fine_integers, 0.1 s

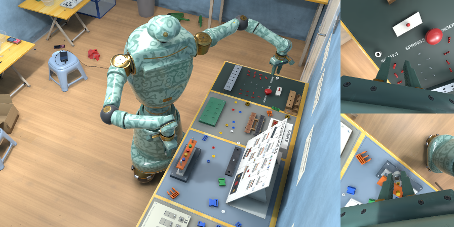R 566 -194 161, -1 0 -100, -100 -5 1, 18. L 250 722 97, 0 -1 -100, -2 -100 1, 30. Base. Camera 1452 -616 1479, -61 30 -73, 43 90 1
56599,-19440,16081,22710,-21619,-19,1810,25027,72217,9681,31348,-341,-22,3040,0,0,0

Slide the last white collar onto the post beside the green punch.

59591,-16422,16620,22500,-21907,75,0,23684,75757,7786,31408,-227,-12,3040,5,-27,5
